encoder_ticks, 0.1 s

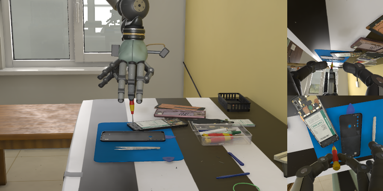R joints 89 -7 -114 101 -72 -2 -68, 340 58 801, -4 -11 -99, -6 -99 11, 5, tips 0 -12 144, 23 78 145, 0 11 146, -23 78 145. L joints 74 81 -117 112 -30 24 -64, 348 270 788, 0 -71 -71, 100 0 0, 29, tips 0 24 129, 23 -102 129, 0 -23 131, -23 -103 129. Torso joints 727. Base. Camera 322 -1054 1051, 4 97 -22, 100 -4 0
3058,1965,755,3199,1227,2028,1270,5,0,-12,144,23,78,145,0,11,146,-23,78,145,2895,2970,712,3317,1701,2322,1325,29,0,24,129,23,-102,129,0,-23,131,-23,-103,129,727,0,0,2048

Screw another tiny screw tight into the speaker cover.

3043,1997,767,3199,1242,2031,1565,0,0,6,136,23,78,145,0,-18,130,-23,78,145,2895,2969,712,3317,1701,2322,1325,29,0,24,129,23,-102,130,0,-23,131,-23,-103,129,727,0,0,2048
